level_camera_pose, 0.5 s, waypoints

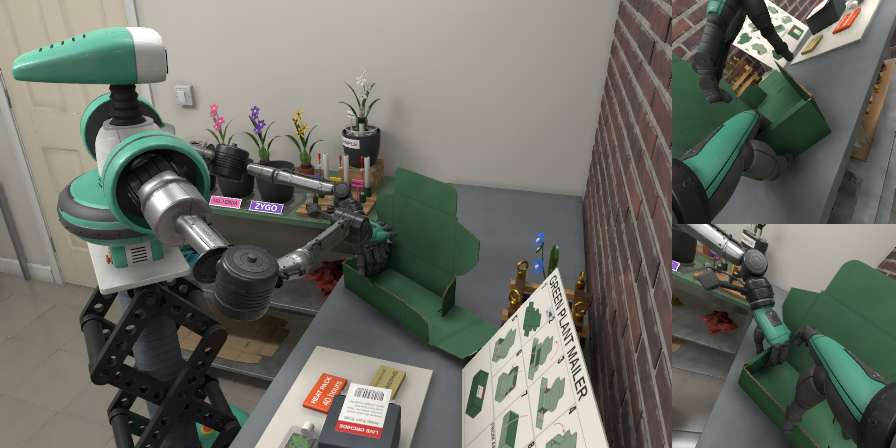R 40 682 1172, -6 96 26, 53 -19 83, 96, tips -15 -8 117, 19 133 103, 9 122 112, -13 131 104, -31 125 83. L 59 776 1258, 11 98 -19, -51 22 83, 3, tips 14 -38 123, 19 -56 124, 4 -56 123, -12 -56 121, -28 -56 109. Base. Camera 1650, -2 45 89, 100 4 0
R510670543494596526553481583096t500500500i500500500m500500500r500500500l500500500 L515694565511598481449522583003t500500500i500500500m500500500r500500500l500500500 B500500500

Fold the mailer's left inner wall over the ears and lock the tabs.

R505669548492596528516473595096t500500501i492500499m507498500r500500501l499500499 L515694564511598481449522583000t505465481i501520490m501510495r501503499l500502499
